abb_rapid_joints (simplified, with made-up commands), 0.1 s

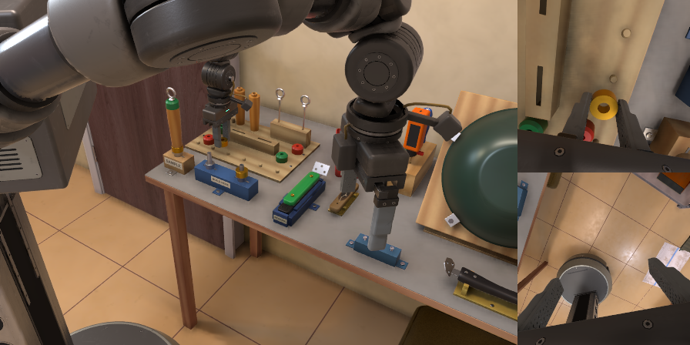R joints 126 35 -127 97 -72 27 147, 544 -325 369, 0 0 -100, 0 -100 0, 110. L joints 80 60 -121 103 -52 -13 -92, 406 445 38, 0 0 -100, -66 -75 0, 32. Torso joints 765. Base. Camera 337 -793 771, 12 81 -57, 99 -15 0
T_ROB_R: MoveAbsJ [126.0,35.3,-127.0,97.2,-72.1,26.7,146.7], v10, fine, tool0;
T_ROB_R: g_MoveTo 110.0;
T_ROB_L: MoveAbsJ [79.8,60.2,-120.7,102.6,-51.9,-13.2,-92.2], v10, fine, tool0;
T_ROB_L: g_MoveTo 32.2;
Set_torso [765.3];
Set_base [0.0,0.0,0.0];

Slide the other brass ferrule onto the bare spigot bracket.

T_ROB_R: MoveAbsJ [126.0,35.3,-127.0,97.1,-72.1,26.7,146.6], v10, fine, tool0;
T_ROB_L: MoveAbsJ [84.7,61.0,-119.6,110.4,-58.3,-13.9,-85.4], v400, fine, tool0;
T_ROB_L: g_MoveTo 24.3;
Set_base [-0.3,0.0,0.0];
